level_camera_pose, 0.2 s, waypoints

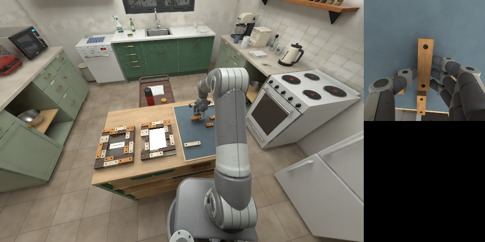R 146 746 650, 0 100 -4, -22 4 97, 24, tips 0 -25 176, 30 22 178, 0 23 178, -30 22 178. Base. Camera 815, 0 78 63, 100 0 0
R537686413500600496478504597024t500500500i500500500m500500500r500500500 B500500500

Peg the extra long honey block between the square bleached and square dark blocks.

R529681409501600496463504593009t500507498i500496499m500495499r500496499
